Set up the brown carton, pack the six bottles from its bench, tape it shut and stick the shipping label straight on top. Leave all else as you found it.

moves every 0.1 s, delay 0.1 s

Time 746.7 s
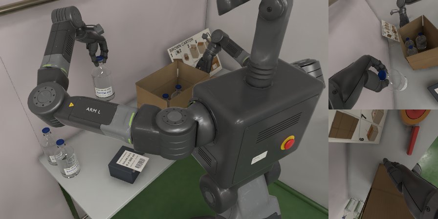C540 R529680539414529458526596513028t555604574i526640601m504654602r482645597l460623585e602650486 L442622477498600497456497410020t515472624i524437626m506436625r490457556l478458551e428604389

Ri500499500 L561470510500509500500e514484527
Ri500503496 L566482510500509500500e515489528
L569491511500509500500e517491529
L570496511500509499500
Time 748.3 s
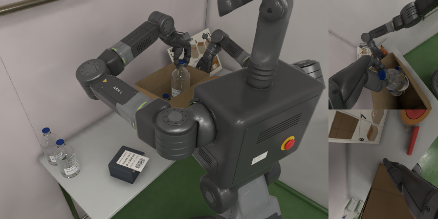C540 R530680540414529458526596513027t555604574i526639602m504654602r482645597l460623585e602650487 L516644488497600497431496428020t515472624i524437626m506436625r490457556l478458551e446613418

L501545496e498526495
Ri500503496 L500544497e500524496
L500545498e501524496
Ri500499500 L500542499e502523496
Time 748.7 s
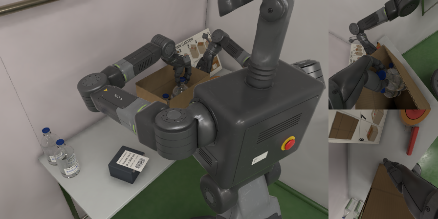C540 R530680540414529458526596513028t555604574i527641601m504654602r482645597l460623585e602650487 L516665488497600497431496428020t515472624i524437626m506436625r490457556l478458551e446624416

Ri500503496 L500540498e503523496
L500537498e503520497
L500532498e503517497
L500523498e503513498
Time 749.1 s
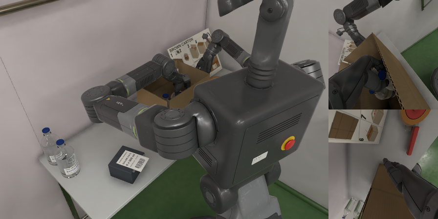C540 R530680540414529458526596513028t555604574i526640601m504654602r482645597l460623585e602650487 L516682488497600497431496428020t515472624i524437626m506436625r490457556l478458551e447633415

L500517498e504511499
Ri500499500 L500511499e503506500
Ri501503496 L500506499e502503500
Le501502500
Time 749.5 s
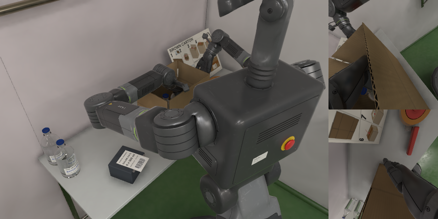C540 R530680540414529458526596513027t555604574i526639602m504654602r482645597l460623585e602650487 L516690488497600497431496428020t515472624i524437626m506436625r490457556l478458551e448636414

L500498498
hold
Ri500499500
Ri500503496
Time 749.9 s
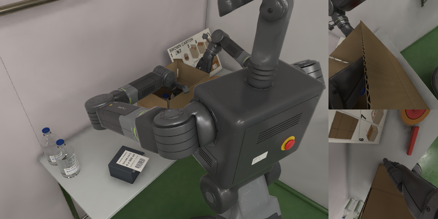C540 R530680540414529458526596513028t555604574i527641601m504654602r482645597l460623585e602650487 L517691488497600497431496428020t515472624i524437626m506436625r490457556l478458551e448637414

hold
L499496498
L498496498
hold
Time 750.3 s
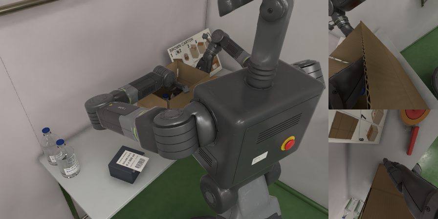C540 R530680540414529458526596513028t555604574i526641600m504654602r482645597l460623585e602650487 L516691487497600497431496428020t515472624i524437626m506436625r490457556l478458551e448637414

Ri500499500
Ri500503496
hold
L500499498t502485496i499509497m500507497
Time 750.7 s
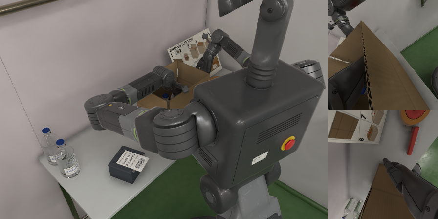C540 R530680540414529458526596513028t555604574i526640602m504654602r482645597l460623585e602650487 L516691487497600497431496428020t515472624i524437626m506436625r490457556l478458551e448637413

Lt500501500i500501500m500501500
Ri500499500 Li500499500m500499500
Lt500501500i499498500m500498500
Ri501503496 Li500497500m500497500
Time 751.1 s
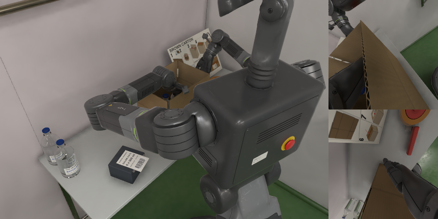C540 R530680539414529458526596513027t555604574i526639602m504654602r482645597l460623585e602650487 L516691487497600498431497427025t515475625i524436626m506435626r490457556l478458551e448637413

Lt500501500i500497500m500497500
Lt500506499i500491499m500492500r500500503l500501503
Ri500504495 Lt500512499i500488499m500489500r500501504
Lt500509500r500503504l501502506
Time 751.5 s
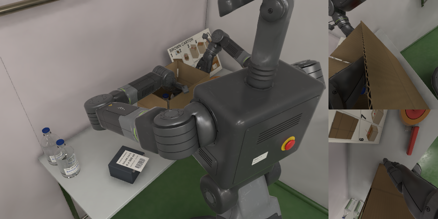C540 R530680540414529458526596513028t555604574i527640601m504654602r482645597l460623585e602650487 L516691487497600497431496428036t515479624i524429626m506429626r490458558l478459552e448637413

Lt500503500i500496500r500502505l500501503
Lr500501504l500500503
Lr500499503l500500502
Ri500499500 Lr500500502
